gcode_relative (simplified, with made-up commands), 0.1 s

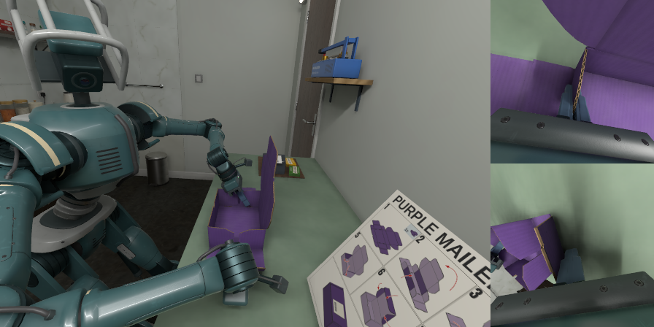R 500 -175 19, -7 62 -78, 9 -78 -62, 0. L 482 167 23, 53 5 -85, 11 -99 0, 2. Base. Camera 549 -581 469, -10 93 -36, 99 12 5

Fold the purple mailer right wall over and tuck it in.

T1 G91 G1 X-0.7 Y2.2 Z7.2
T2 G91 G1 X0.0 Y0.0 Z0.0 A0.0 B0.0 C0.0 S1.4
